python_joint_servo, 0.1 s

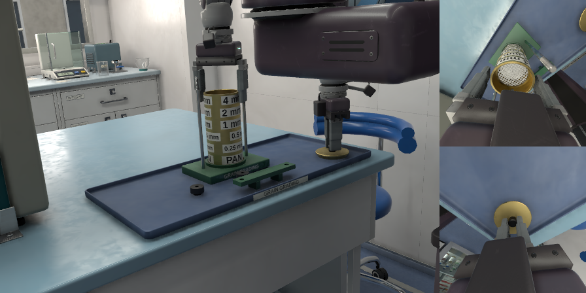R joints 14 44 51 83 -4 2 -69, 360 -264 35, 0 0 -100, 86 -50 0, 19. L joints -25 45 21 79 0 35 -35, 477 -7 185, 1 0 -100, -87 -49 -1, 94. Torso joints 860. Base. Camera -346 617 351, 77 -57 -27, -61 -79 -6
right.servo_j([0.243, 0.768, 0.897, 1.446, -0.076, 0.032, -1.211])
right.gripper.move(0.019)
left.servo_j([-0.441, 0.786, 0.360, 1.377, -0.006, 0.610, -0.609])
left.gripper.move(0.094)
torso.move(0.860)
base.move(0.000, 0.000, 0.000)

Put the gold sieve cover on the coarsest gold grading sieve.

right.servo_j([0.239, 0.663, 0.879, 1.544, -0.041, 0.056, -1.242])
right.gripper.move(0.009)
left.servo_j([-0.445, 0.712, 0.350, 1.418, -0.006, 0.652, -0.606])
